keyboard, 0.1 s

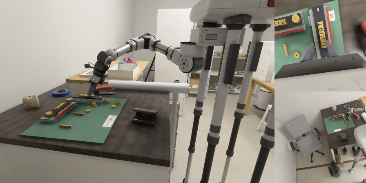R -271 328 915, -42 91 6, 11 -1 99, 39. Base. Camera 404, 0 33 94, 100 -1 0

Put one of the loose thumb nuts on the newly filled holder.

> d19 s9 q1
